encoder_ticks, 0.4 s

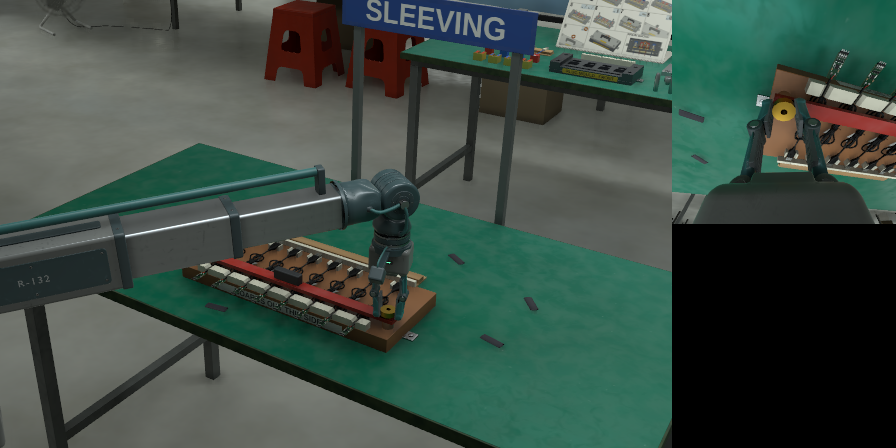R joints 4 93 155 155 0 -93 126, 817 -52 69, 0 0 -100, -77 64 0, 27. Torso joints 546. Base. Camera 186 -1218 903, 37 81 -45, 91 -41 1
2093,3106,155,155,2050,989,3481,27,546,0,0,2048

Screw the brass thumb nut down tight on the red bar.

2093,3106,155,155,2050,989,3578,14,546,0,0,2048
